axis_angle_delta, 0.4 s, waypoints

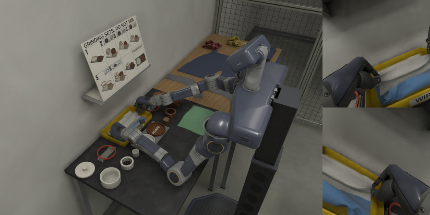R 706 -119 58, 43 16 -89, 90 0 43, 0, tips 15 31 124, 18 46 124, 7 44 67, -10 42 60, -21 41 54. L 691 100 57, 40 -35 -85, -90 0 -43, 0, tips 15 -41 125, 16 -53 126, 6 -45 63, -10 -43 56, -22 -42 51. Base. Camera -92 982 1170, 38 -68 -63, -87 -49 1

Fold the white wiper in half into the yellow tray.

right position: -0.2 0.1 -0.1; rotation: 0.31 0.95 0.09 0.6; thumb: 0.1 0.4 -0.1; index: 0.0 -0.3 -0.1; middle: 0.0 0.0 0.0; ring: 0.0 0.0 0.0; little: 0.0 0.0 -0.1
left position: -0.1 0.0 -0.1; rotation: 0.40 0.92 0.00 0.5; thumb: 0.1 -1.2 -0.4; index: 0.2 1.3 -0.5; middle: 0.0 0.0 0.0; ring: 0.0 0.0 0.0; little: 0.1 0.1 0.1
base: 0.0 0.0 0.0
